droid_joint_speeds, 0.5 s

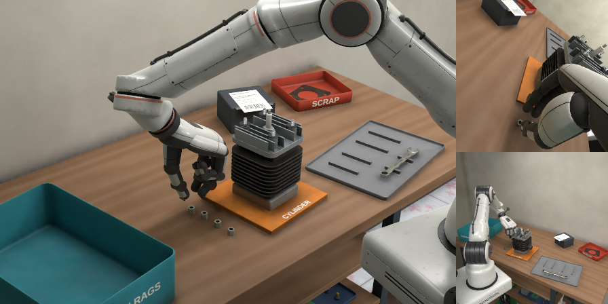R joints -48 45 79 -58 99 109, 530 351 60, 0 1 -100, 15 -99 -1, 15, tips 22 50 175, 33 86 177, 9 86 177, -14 57 93, -30 56 83. Torso joints 508. Base. Camera -661 964 904, 75 -44 -49, -49 -87 2

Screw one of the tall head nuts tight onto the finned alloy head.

[0.03, 0.16, -0.15, 0.06, 0.11, 0.13, 0.84, 0.000, 0.000, 0.000, 0.000, 0.000, 0.000, 0.000, 0.000, 0.000, 0.000, 0.000, 0.000, 0.000, 0.000, 0.000, 0.000, 0.000, 0.000, 0.000]
